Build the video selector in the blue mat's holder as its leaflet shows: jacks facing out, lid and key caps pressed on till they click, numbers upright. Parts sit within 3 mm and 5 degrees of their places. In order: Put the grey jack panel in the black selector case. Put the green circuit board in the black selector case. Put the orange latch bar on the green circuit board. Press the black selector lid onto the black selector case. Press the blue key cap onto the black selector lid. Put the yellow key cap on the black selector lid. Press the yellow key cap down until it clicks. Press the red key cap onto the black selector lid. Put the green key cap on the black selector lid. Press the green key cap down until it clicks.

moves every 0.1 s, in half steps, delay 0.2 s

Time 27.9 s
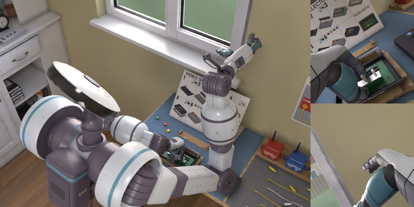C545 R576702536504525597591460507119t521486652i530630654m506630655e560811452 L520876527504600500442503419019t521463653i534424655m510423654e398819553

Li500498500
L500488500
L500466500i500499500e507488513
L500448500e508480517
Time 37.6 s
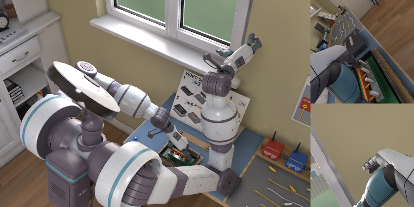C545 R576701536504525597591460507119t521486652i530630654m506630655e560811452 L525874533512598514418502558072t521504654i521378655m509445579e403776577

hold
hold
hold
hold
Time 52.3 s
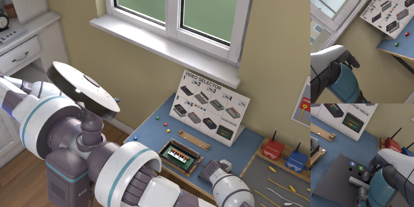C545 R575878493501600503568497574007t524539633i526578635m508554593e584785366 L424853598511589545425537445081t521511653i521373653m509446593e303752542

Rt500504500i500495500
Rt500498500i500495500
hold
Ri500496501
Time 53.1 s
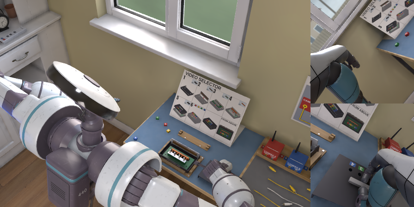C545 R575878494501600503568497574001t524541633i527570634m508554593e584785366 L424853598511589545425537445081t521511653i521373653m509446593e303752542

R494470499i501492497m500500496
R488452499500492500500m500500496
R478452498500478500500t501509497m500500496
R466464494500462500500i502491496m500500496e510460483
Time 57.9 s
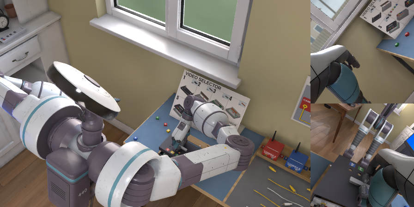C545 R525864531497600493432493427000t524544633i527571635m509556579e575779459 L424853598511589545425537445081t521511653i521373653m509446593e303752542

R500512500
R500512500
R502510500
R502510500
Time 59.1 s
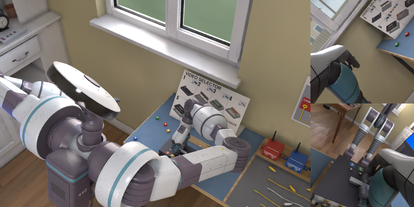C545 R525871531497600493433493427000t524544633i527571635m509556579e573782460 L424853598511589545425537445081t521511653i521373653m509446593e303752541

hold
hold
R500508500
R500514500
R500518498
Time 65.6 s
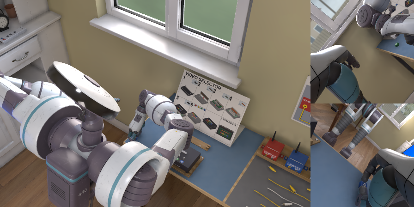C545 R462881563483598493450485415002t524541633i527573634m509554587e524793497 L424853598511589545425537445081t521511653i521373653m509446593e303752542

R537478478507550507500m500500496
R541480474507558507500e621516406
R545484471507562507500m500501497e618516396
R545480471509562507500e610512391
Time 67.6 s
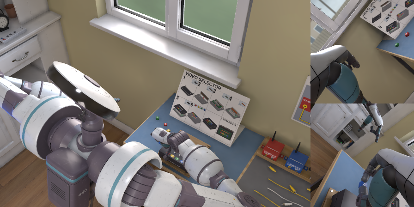C545 R502862538508593537436477573002t524542633i527573635m509556578e574811402 L424853598511589545425537445081t521511653i521373653m509446593e303752541

R543500474497562506500
R541500472497562506500
R541500472497562506500
R541498474495562506500
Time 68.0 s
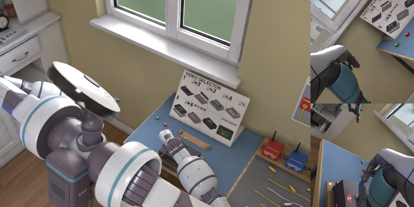C545 R511861532515594529473476593002t524542633i527573635m509556578e563824390 L424853598511589545425537445081t521511653i521373653m509446593e303752542

R543500474495562506500e439552487
R543498474496562504500e442548498
R543500474494562503500e441544504
R539498476493560505500e440544514
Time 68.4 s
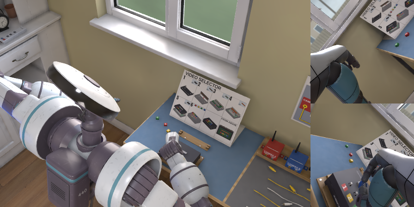C545 R519860526519596520514477596002t524542633i527573635m509556578e551834386 L424853598511589545425537445081t521511653i521373653m509446593e303752542

R532500481495554506500
R524506484496548504500
R521502490496540502500
R519508490496530502500
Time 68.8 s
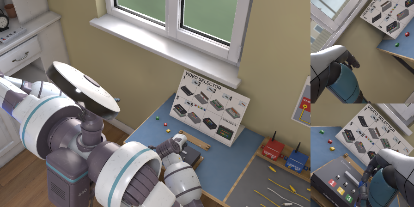C545 R527860521519598510550481584002t524542633i527573635m509556578e541841388 L424853598511589545425537445081t521511653i521373653m509446593e303752542

R517522490496516500500
R513530489
R507522495
R502508498
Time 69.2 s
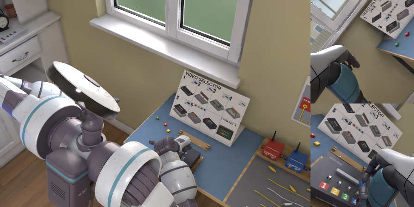C545 R530863519519598505565484575002t524542633i527573635m509556578e537844389 L424853598511589545425537445081t521511653i521373653m509446593e303752542

hold
hold
hold
R500502498500502500500
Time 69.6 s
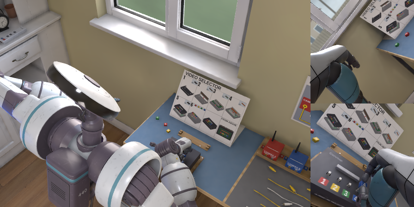C545 R531864519520598504564484575002t524542633i527573635m509556578e536844389 L424853598511589545425537445081t521511653i521373653m509446593e303752542

R500504498
R500506498500502498500
R500506498500502496500
R498508498e500498496
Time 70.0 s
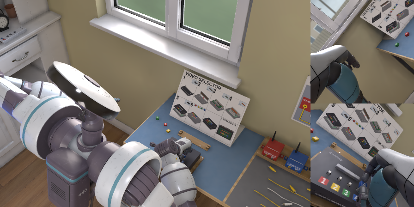C545 R531865518520598504565483574002t524542633i527573635m509556578e536844388 L424853598511589545425537445081t521511653i521373653m509446593e303752542

R500510500e502498496
R500510500e502498496
R500512500
R500508500
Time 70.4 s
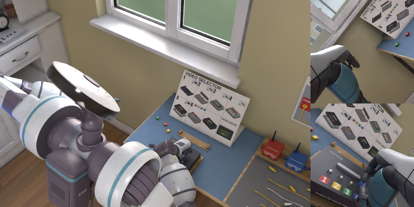C545 R531867518522598504565482574002t524542633i527573635m509556578e536844388 L424853598511589545425537445081t521511653i521373653m509446593e303752541

R500508500
hold
R500502500
hold
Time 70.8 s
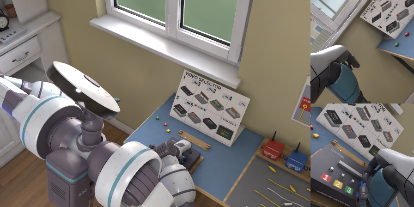C545 R531869518522598504565482574002t524542633i527573635m509556578e535844387 L424853598511589545425537445081t521511653i521373653m509446593e303752542

hold
R500506500
R500510500
R500512500
R500514500
R500516500
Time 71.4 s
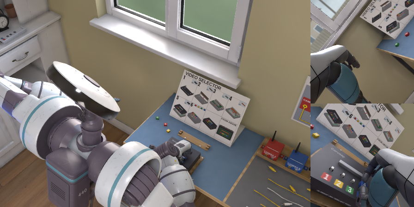C545 R531869518522598504565482573002t524542633i527573635m509556578e535844387 L424853598511589545425537445081t521511653i521373653m509446593e303752541

R500514500t503508497i501491496
R500514500
hold
hold
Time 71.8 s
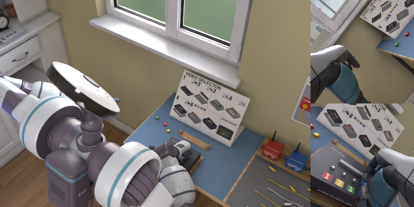C545 R531870518521598505565482573003t524542632i527573635m509556578e535844387 L424853598511589545425537445081t521511653i521373653m509446593e303752541

R500508500t502506498i501493497
R500506500t501502499i501498499
R500502500500502500500t500499500i500501500
hold
R498500498500500500500t500499500
R498498498t500498500i500501500
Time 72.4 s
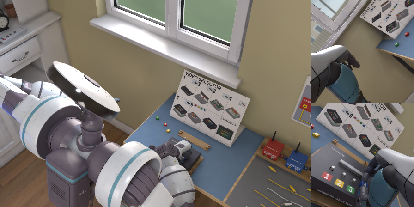C545 R531870518521598505566482573004t523541632i527574635m509556578e535844387 L424853598511589545425537445081t521511653i521373653m509446593e303752542

R498496498t500497500i500502500
R500492500
R497480508t500499500
R494468521502500500500t500501500
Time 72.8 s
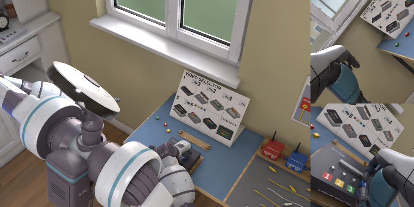C545 R530869518521598504566482573008t523538632i527577635m509556578e535844387 L424853598511589545425537445081t521511653i521373653m509446593e303752542

R481468548510502503500t500501501i499502500m500499506e489510545
R470476571518506504500m500499507e474518556
R460484592524508505500t501499501m500500507e459524566
R457488604524508505500m500500508e447524577
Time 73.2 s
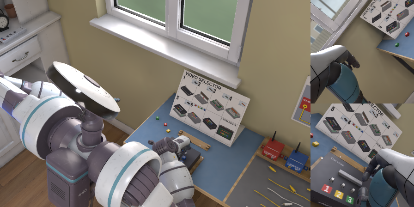C545 R527863526520597510567479571007t523539632i526578635m509555583e533846395 L424853598511589545425537445081t521511653i521373653m509446593e303752542

R456498614516508504500m500500507e443520598
R455510616502510500500m500499506e439512618
R461526617486512499500m500500503e436502644
R466536615472514495500e435486658
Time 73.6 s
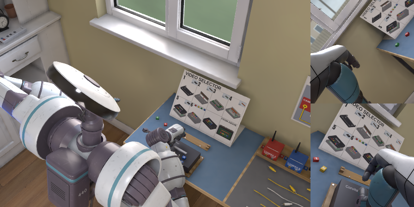C545 R519863548519597518572474564008t524538633i526579635m509554592e522850414 L424853598511589545425537445081t521511653i521373653m509446593e303752542

R469542605466514494500e439474654
R472534594468514495500e445464641
R478532570472512495500e456466612
R484528553478508496500e479464586
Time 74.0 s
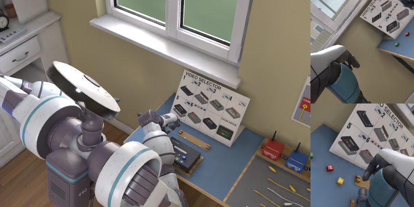C545 R514870569522598496578485561009t524538633i526579635m509554593e511846445 L424853598511589545425537445081t521511653i521373653m509446593e303752542

R490530533488504499500e506470553
R496528520e511482525
R499524506e506496505
hold
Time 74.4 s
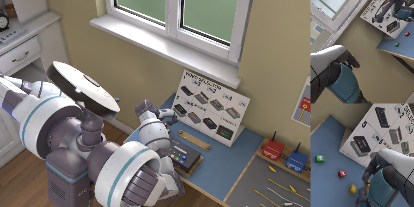C545 R512876577523596485580490559009t524538633i526579635m509554593e509840458 L424853598511589545425537445081t521511653i521373653m509446593e303752542

hold
hold
hold
R500518500t500497500i500503500
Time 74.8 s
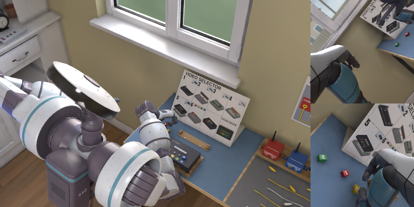C545 R511877577523596486580490559009t524538633i526579635m509554593e509840458 L424853598511589545425537445081t521511653i521373653m509446593e303752542

R500534500
R498540498498500500500
R500528500
hold
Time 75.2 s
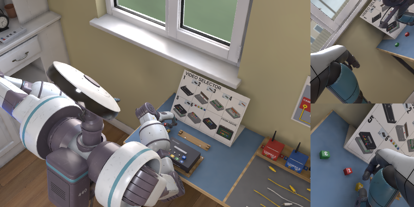C545 R512882577523596485580490559013t524535633i526581635m509554593e508841457 L424853598511589545425537445081t521511653i521373653m509446593e303752542

R500506498
R498500500
hold
hold
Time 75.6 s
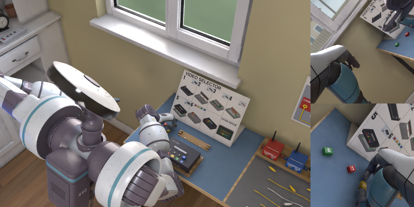C545 R511884577523596485580490559013t524535633i526582635m509554593e508841457 L424853598511589545425537445081t521511653i521373653m509446593e303752542

R500500500
Rt500501500i500499500
Rt500505500i500496500
hold
Ri500496500
Ri501496500
Ri501496500
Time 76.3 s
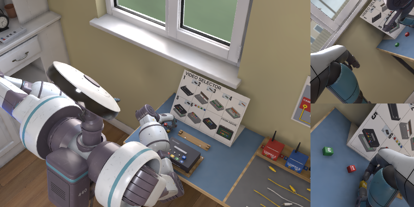C545 R511884577523596485580490559007t524539633i526578635m509554593e508841457 L424853598511589545425537445081t521511653i521373653m509446593e303752542

Rt500498500i500499500
Rt500502498i500497498m500500497
Rt501506497i501494497m500499496
Rt501508496i501493496
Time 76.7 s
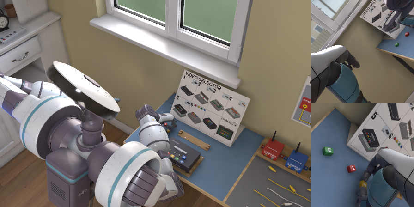C545 R511884577523596485580490559007t524538633i527576635m509554593e508841457 L424853598511589545425537445081t521511653i521373653m509446593e303752542

R500496500t501509497i501492497m500500496
R500478496m500500496
R501458492500496500500m500500496
R500452484502484498500i501491496m500500496
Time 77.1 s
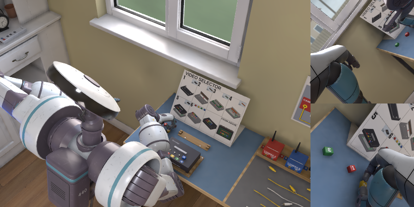C545 R511884577523596485580490559004t524540632i527575634m509554588e508841457 L424853598511589545425537445081t521511653i521373653m509446593e303752542

R500462478506472499500m500500496e551508457
R501474470508458499500e572510433
R502478466510446497500m500500496
R500480462510440497500
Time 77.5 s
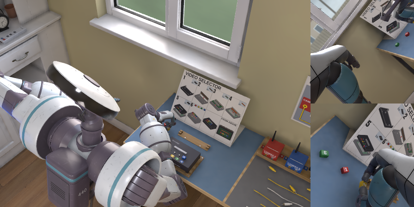C545 R511875574525596491572488569004t524540632i527575635m509554583e517842449 L424853598511589545425537445081t521511653i521373653m509446593e303752542

R500480460512440499500
R502478460512440499500m500502499e598482410
R503480458512440499500e602470412
R503480456512440499500e604458417
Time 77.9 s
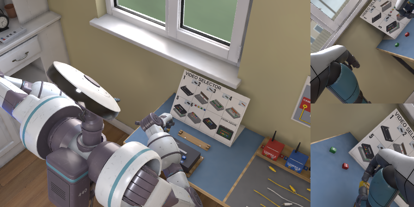C545 R511871567528596509539480590004t524540632i527575635m509554579e534841431 L424853598511589545425537445081t521511653i521373653m509446593e303752542

R503480456512440501500e603448421
R504480458512440501500e604438429
R509482457510440499500e605424437
R514484445502442498500e612404450
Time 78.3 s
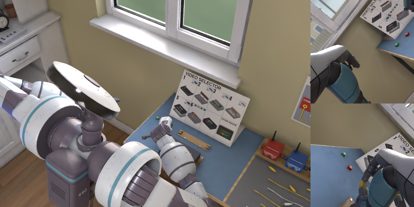C545 R511866559523593527499472596005t524540632i527575635m509556579e553832415 L424853598511589545425537445081t521511653i521373653m509446593e303752542

R519484434492442495500
R524486424485442492500
R529490421483444490500
R530490425481450490500
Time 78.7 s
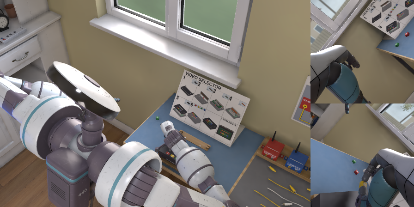C545 R512863548515593534461474588005t524540632i527575635m509556579e574811407 L424853598511589545425537445081t521511653i521373653m509446593e303752542

R525494432483456490500
R519496450485462492500
R514504463487470495500
R511516477490482497500
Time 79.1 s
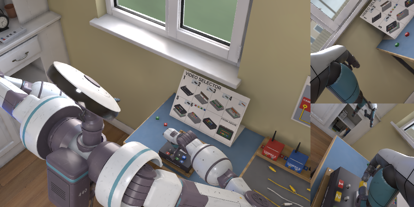C545 R517862533513595529432487572005t524540632i527575635m509556579e587790404 L424853598511589545425537445081t521511653i521373653m509446593e303752542

R508528483494492499500
R503524488
hold
hold
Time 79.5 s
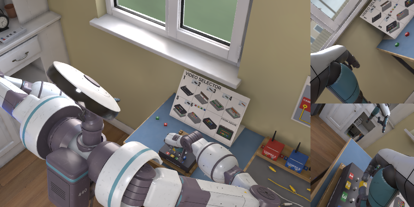C545 R518865528512596526424492565005t524540632i527575635m509556579e589787404 L424853598511589545425537445081t521511653i521373653m509446593e303752542

hold
hold
R500502500500500502500
R500502500503500506500
R500506498503500506500
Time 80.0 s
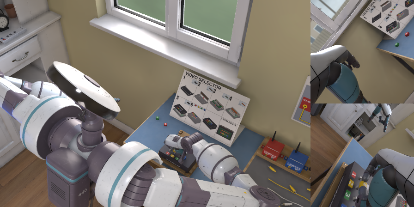C545 R518866528512596526424492565005t524540632i527575635m509556579e589787405 L424853598511589545425537445081t521511653i521373653m509446593e303752542

R500508498
R498510500e500498502
R498510502
R500508502
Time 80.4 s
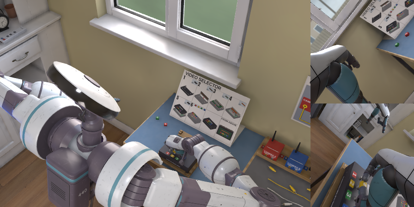C545 R518867528509596527425489565005t524540632i527575635m509556579e588787404 L424853598511589545425537445081t521511653i521373653m509446593e303752542

R500510500
R502508500
R500500500
hold
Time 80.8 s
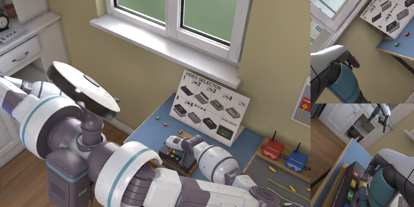C545 R518868528509596527425489565005t524540632i527575635m509556579e588787404 L424853598511589545425537445081t521511653i521373653m509446593e303752542

hold
R502500500
hold
hold
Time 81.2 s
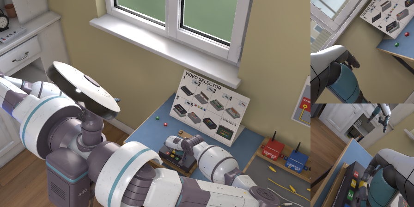C545 R518868528509596527425489565005t524540632i527575635m509556579e588787404 L424853598511589545425537445081t521511653i521373653m509446593e303752542

hold
R500506500
R500510500
R500514500
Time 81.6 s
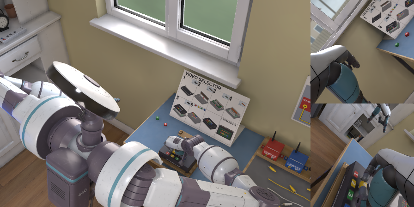C545 R518868528509596527425489565005t524540632i527575635m509556579e588787404 L424853598511589545425537445081t521511653i521373653m509446593e303752541

R502518500502500502500
R502520500t503508498i502491496
R502522500t502508497
hold
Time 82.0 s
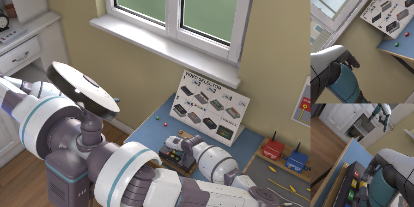C545 R518869528510596527425489565004t523541632i527574635m509556579e588787404 L423853598511589545425537445081t521511653i521373653m509446593e303752541

hold
R502522500
R502524500
hold
R502526500
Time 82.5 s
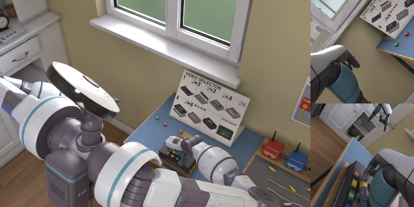C545 R518869528511596526425490565004t522541632i527574635m509556579e588788405 L423853598511589545425537445081t521511653i521373653m509446593e303752541

hold
hold
R502514500
R502504500
R502494500
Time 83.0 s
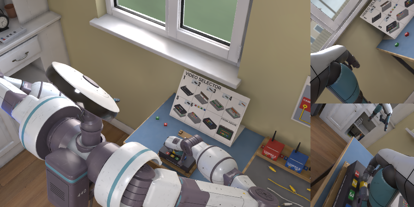C545 R518869528511596526425491565004t522541632i527574635m509556579e588788405 L423853598511589545425537445081t521511653i521373653m509446593e303752541

R502486500
R500486500
hold
hold
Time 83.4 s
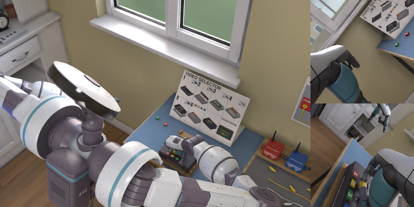C545 R518867528509596527425489565005t523540633i527574635m509556579e588787404 L424853598511589545425537445081t521511653i521373653m509446593e303752542

R500500500
hold
Rt501505498i501496498
Rt500501500i500499500
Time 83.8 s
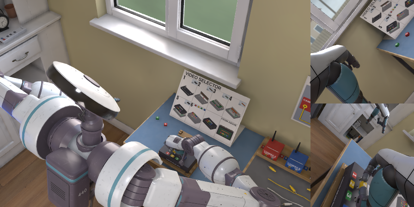C545 R518867528508596528425488565005t523540633i527574635m509556579e589786403 L424853598511589545425537445081t521511653i521373653m509446593e303752542

Rt500499500i500501500
hold
Rt500499500i500501500
Rt500498500i500501500
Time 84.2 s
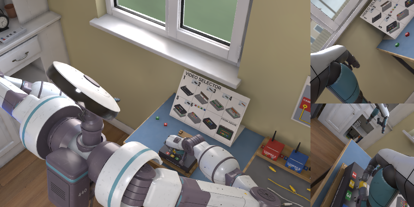C545 R518867528508596528425488565007t523539633i527576635m509556579e589786403 L424853598511589545425537445081t521511653i521373653m509446593e303752542

Rt500497500i499503500
Rt500497499
Rt500499500i499503500m500499504
Rt501500501m500500507
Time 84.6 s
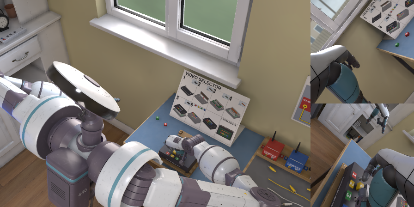C545 R518867528508596528425488565011t523536633i527578635m509556579e589786403 L424853598511589545425537445081t521511653i521373653m509446593e303752542

Rt501501501m500500507
Rm500500507
Rm500499506
Rm500499506
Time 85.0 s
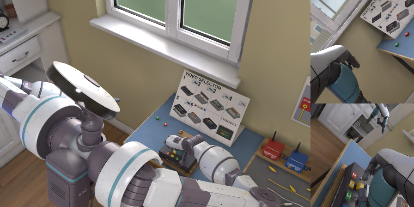C545 R518867528508596528425488565011t524536633i526580636m509555587e589786403 L424853598511589545425537445081t521511653i521373653m509446593e303752542

R500498500
R500496500
R498488502
R496480504500498500500
